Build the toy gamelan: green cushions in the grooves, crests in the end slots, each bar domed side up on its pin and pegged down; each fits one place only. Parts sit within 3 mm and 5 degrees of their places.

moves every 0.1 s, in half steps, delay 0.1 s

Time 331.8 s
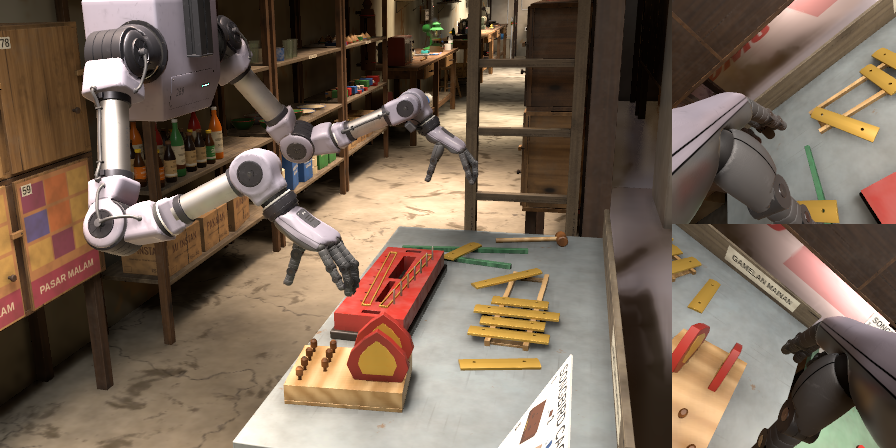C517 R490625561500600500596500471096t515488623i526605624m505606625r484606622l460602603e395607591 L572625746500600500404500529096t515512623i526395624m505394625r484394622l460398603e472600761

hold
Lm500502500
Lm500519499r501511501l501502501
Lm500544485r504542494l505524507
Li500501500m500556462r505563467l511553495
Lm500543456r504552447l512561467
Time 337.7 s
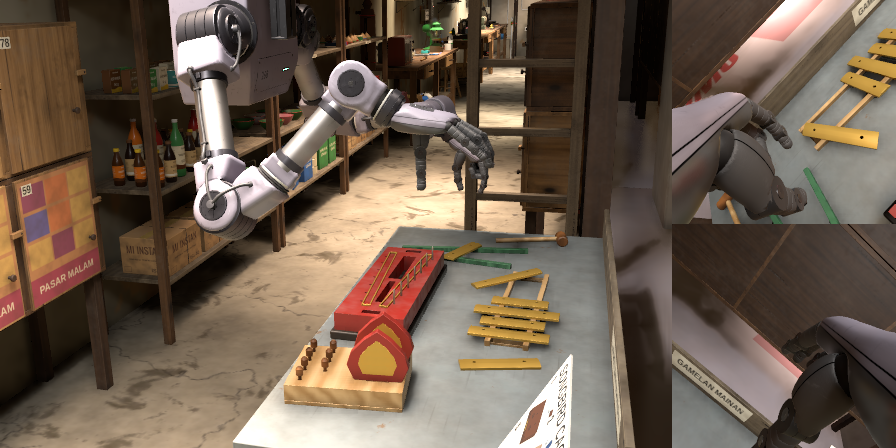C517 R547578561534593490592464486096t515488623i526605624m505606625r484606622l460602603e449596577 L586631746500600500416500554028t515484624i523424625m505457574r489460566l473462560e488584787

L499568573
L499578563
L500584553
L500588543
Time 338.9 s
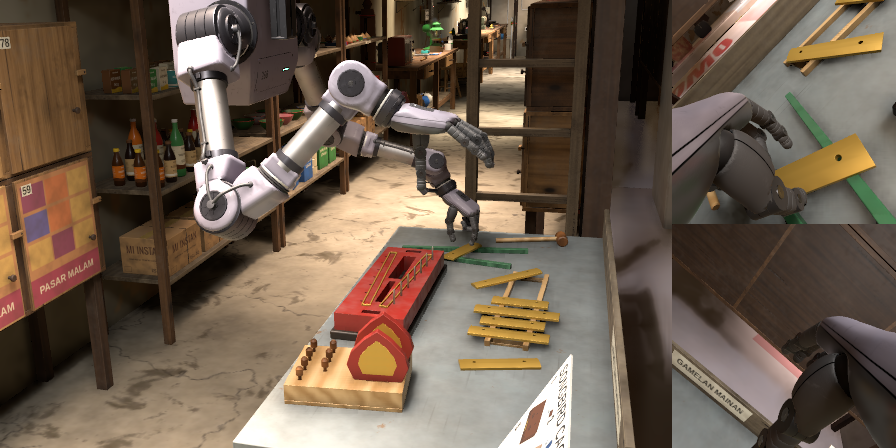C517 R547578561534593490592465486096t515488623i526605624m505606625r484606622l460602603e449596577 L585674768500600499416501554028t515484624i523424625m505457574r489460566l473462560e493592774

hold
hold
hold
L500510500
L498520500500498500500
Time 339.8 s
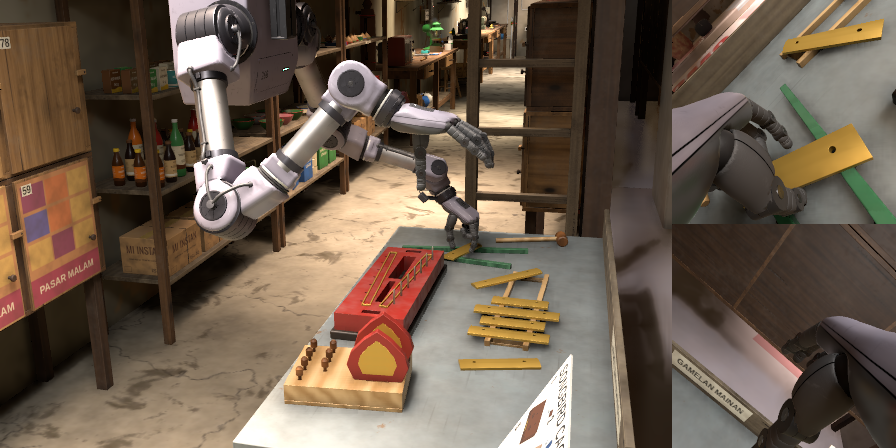C517 R547578561534593490592464486096t515488623i526605624m505606625r484606622l460602603e449596577 L585681768500600500415500553028t515484624i523424625m505457574r489460566l473462560e496594771

L500508500
hold
L500500500
hold
hold
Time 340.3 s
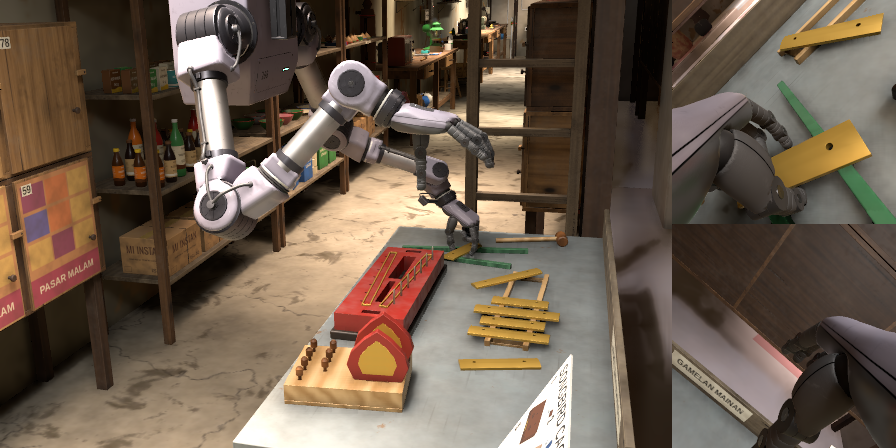C517 R547578561534593490592465486096t515488623i526605624m505606625r484606622l460602603e449596577 L585682768500600500415500553028t515484624i523424625m505457574r489460566l473462560e496594770

hold
Lt501496500i500503500
Lt501495500i500505500
Lt500495500
Lt500495500i500505500
Lt500499500i500501500
Lt501487497i499513497m500500498r500500498l500500498
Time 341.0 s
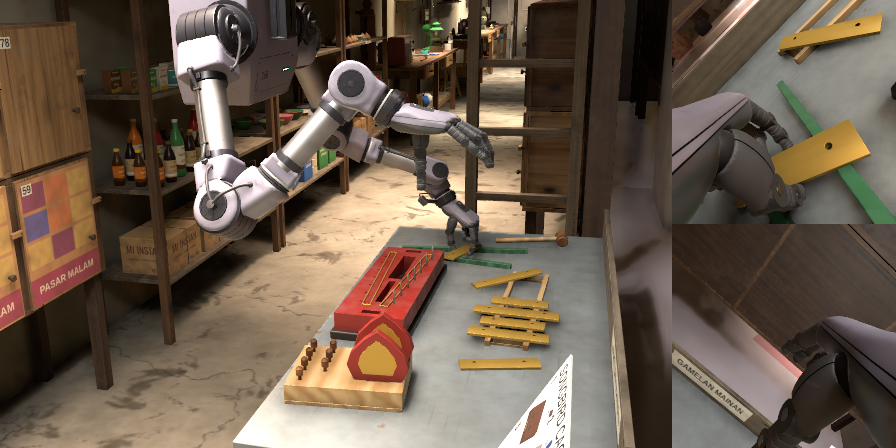C517 R547578561534593490592465486096t515488623i526605624m505606625r484606622l460602603e449596577 L585682768500600500415500553022t515479625i523428626m505457574r489460566l473462560e496594770

Lt502474492i498525491m500500497r500500497
Lt503465487i497533486m500500497l500500497
Lt504466488m500500497r500500497
Lt505466488i497533486m500500497r500500497l500500498
Lt507467488m500500497l500500498
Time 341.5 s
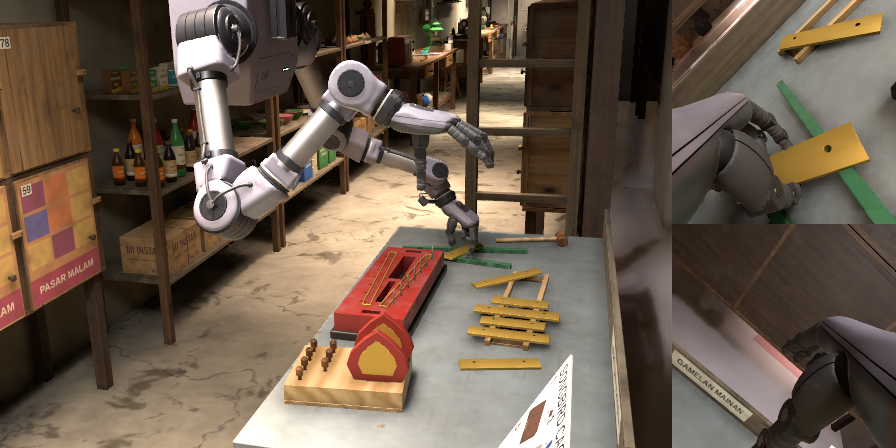C517 R547578561534593490592465486096t515488623i526605624m505606625r484606622l460602603e449596577 L585682768500600500415500553019t512477624i523430625m505456570r489460562l473462557e496594770

Lt508466488m500500497r500500497l500500498
hold
Li497534486m500500497r500499497l500500498
hold
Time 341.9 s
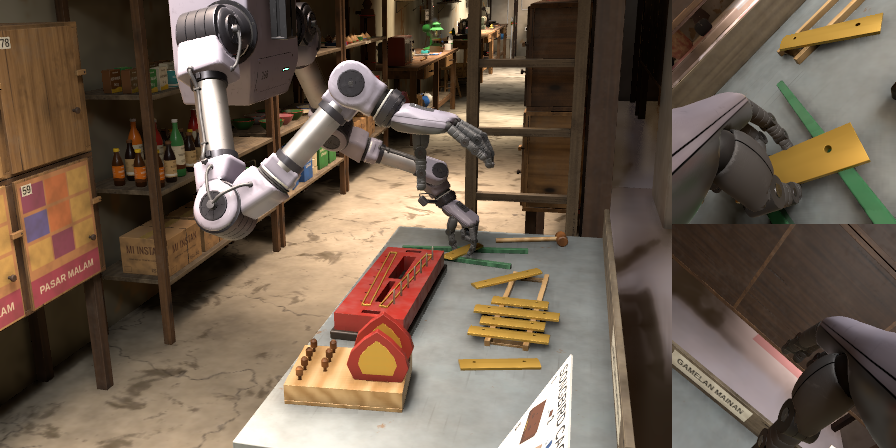C517 R547578561534593490592465486096t515488623i526605624m505606625r484606622l460602603e449596577 L585682768500600500415500553019t512477624i523430625m505456567r489460559l473462555e496594770

L500498502m500500497r500499498l500499498
hold
hold
L500484498500496500500t508466488m500499499r500499499l500499498
L501470496500490502500
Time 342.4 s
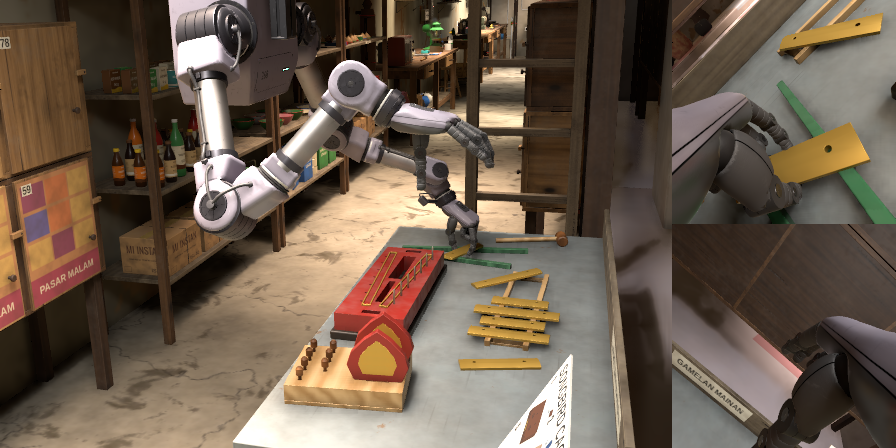C517 R547578561534593490592465486096t515488623i526605624m505606625r484606622l460602603e449596577 L585682768500600500415500553019t512477624i523430625m505456564r488459557l473461553e495594770

L504468489500480502500
L507472484502470500500
L506480479500464498500
L506486479500462498500
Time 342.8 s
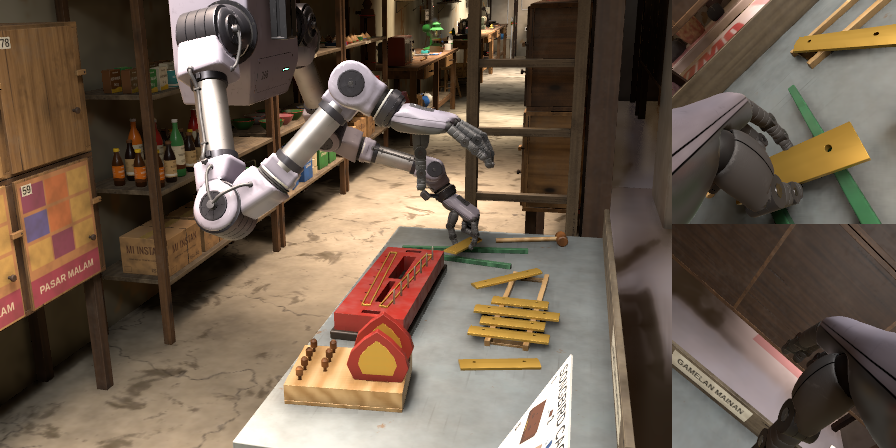C517 R547578561534593490592465486096t515488623i526605624m505606625r484606622l460602603e449596577 L586676766500600500407499538019t513477624i523430625m505455563r488458556l472461551e489596770

L507490480500460500500t508466488r500499500l500499500
L508490478500460500500
L506492479500460500500
L506494479502462498500
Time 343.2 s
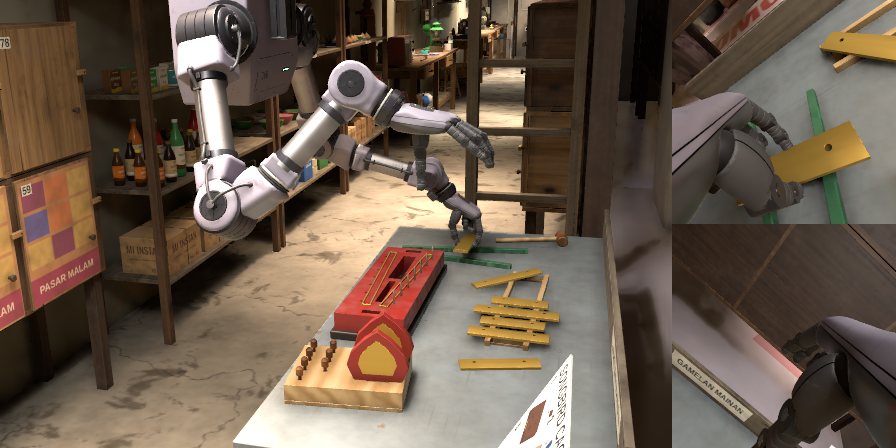C517 R547578561534593490592465486096t515488623i526605624m505606625r484606622l460602603e449596577 L587674762500600500401500511020t514477624i523430625m505455563r488457556l472460551e486600763

L508494478502460498500
L508496478500460500500
L507496480500462500500
L505496481500464500500
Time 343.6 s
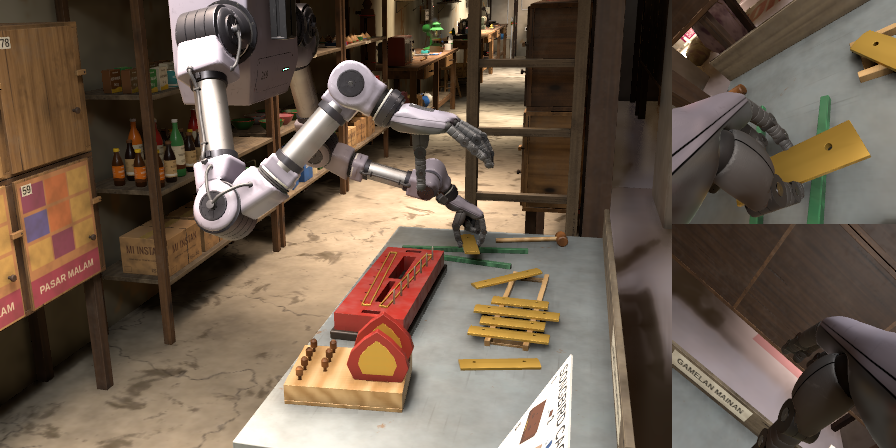C517 R547578561534593490592465486096t515488623i526605624m505606625r484606622l460602603e449596577 L588673758500600500401500485020t514477624i523430625m505455563r488457556l472460551e485603756

L505496483500468500500
L507496484500472500500
L504498491502482500500
hold
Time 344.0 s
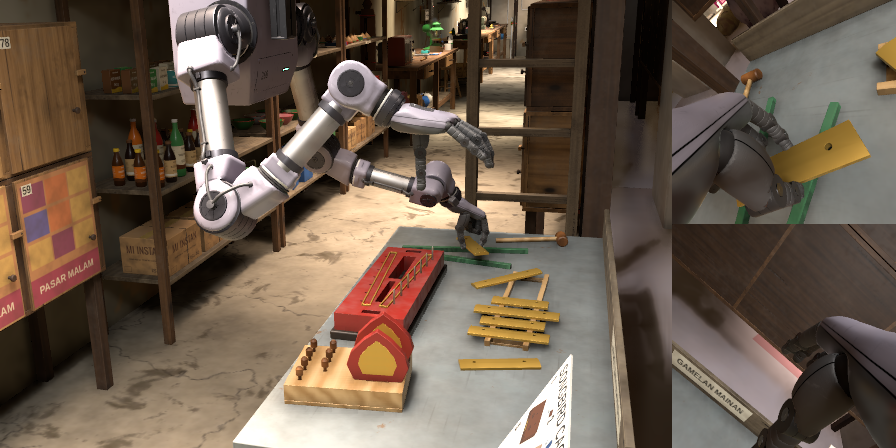C517 R547578561534593490592465486096t515488623i526605624m505606625r484606622l460602603e449596577 L589673754500600500408500461020t515477624i523430625m505455563r488457556l472460551e487605748

L498498500500500500500
L500498502
hold
hold
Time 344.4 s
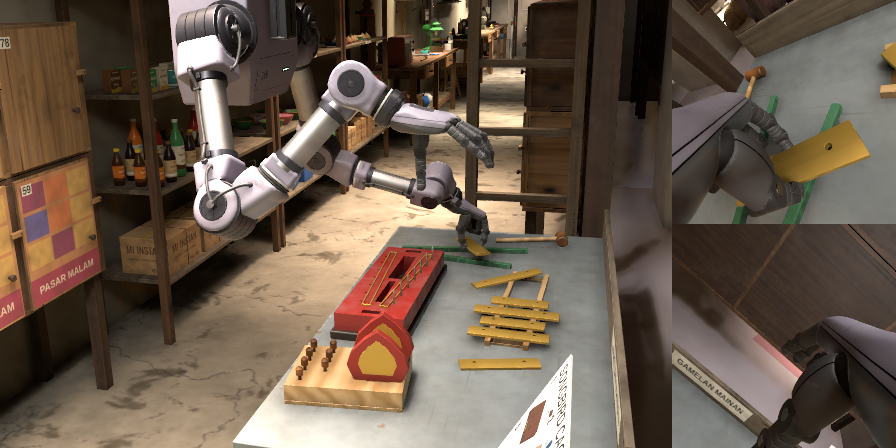C517 R547578561534593490592465486096t515488623i526605624m505606625r484606622l460602603e449596577 L589673754500600500408500460020t515477624i523430625m505455563r488457556l472460551e487605748

B504494500
B511483500
Lt507465487 B519471500
B526461499
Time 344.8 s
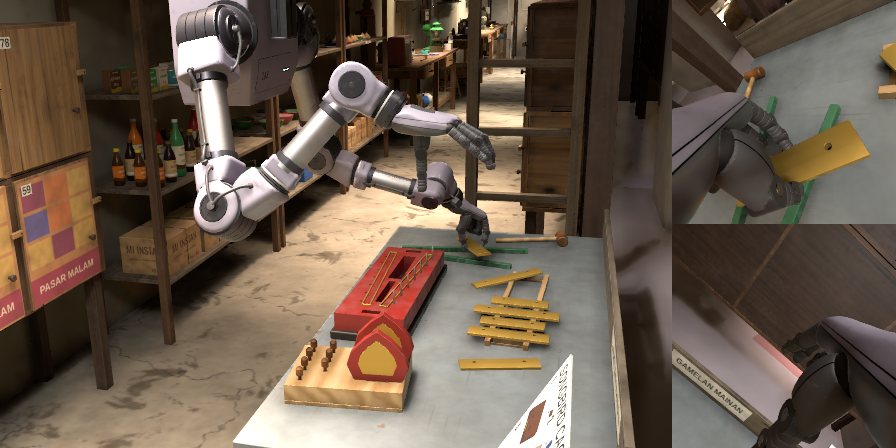C517 R548578559534593490592465486096t515488623i526605624m505606625r484606622l460602603e450596574 L590673752500600501408500460020t514477624i523430625m505455563r488457556l472460551e488605745

B532454499
B535449499
B536447499
B534450499
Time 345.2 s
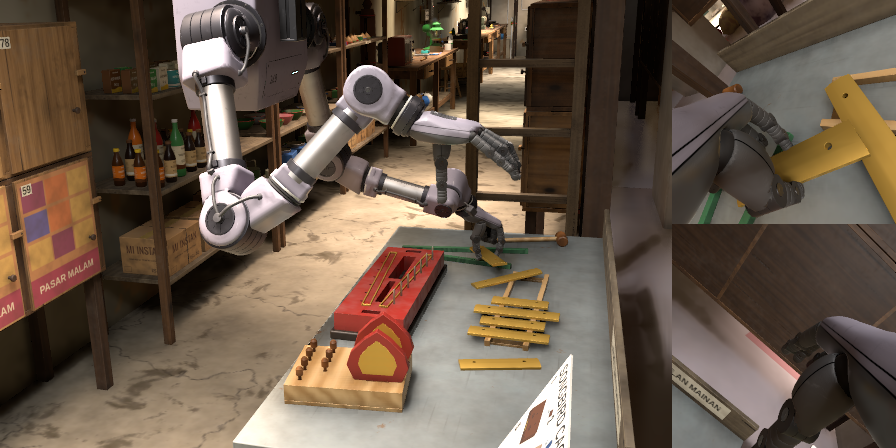C517 R555577533534593490592464486096t515488623i526605624m505606625r484606622l460602603e458596547 L598673726500600500408500460020t515477624i523430625m505455563r488457556l472460551e497605717

B531455499
B525463500
B518474500
B510486500
